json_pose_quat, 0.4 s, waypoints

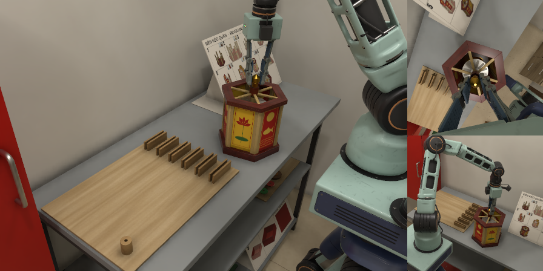R 429 -149 1061, -1 1 -100, -70 -71 0, 26. Base. Camera -48 745 1501, 50 -67 -55, -79 -61 4
{"arm": {"position": [0.429, -0.149, 1.061], "rotation": [0.003, -0.926, 0.378, 0.005], "gripper": 0.026}, "base": [0.000, 0.000, 0.000]}

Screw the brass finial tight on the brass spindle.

{"arm": {"position": [0.431, -0.148, 1.060], "rotation": [0.003, -0.925, 0.379, 0.002], "gripper": 0.038}}
